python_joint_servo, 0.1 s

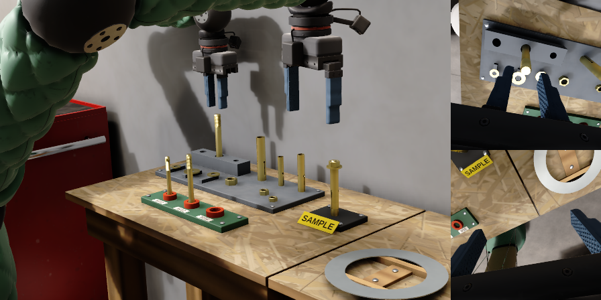R joints -12 127 27 111 127 -86 33, 620 -418 250, 0 0 -100, 0 -100 0, 110. L joints 126 40 -110 108 116 -86 76, 707 141 161, 0 0 -100, 25 -97 0, 32. Torso joints 510. Camera -20 -1440 506, 41 87 -26, 90 -44 -5
right.servo_j([-0.216, 2.215, 0.473, 1.943, 2.221, -1.505, 0.578])
right.gripper.move(0.110)
left.servo_j([2.197, 0.704, -1.928, 1.880, 2.029, -1.496, 1.331])
left.gripper.move(0.032)
torso.move(0.510)

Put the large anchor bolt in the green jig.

right.servo_j([-0.218, 2.216, 0.473, 1.942, 2.221, -1.505, 0.577])
left.servo_j([2.187, 0.705, -1.931, 1.886, 2.018, -1.486, 1.335])
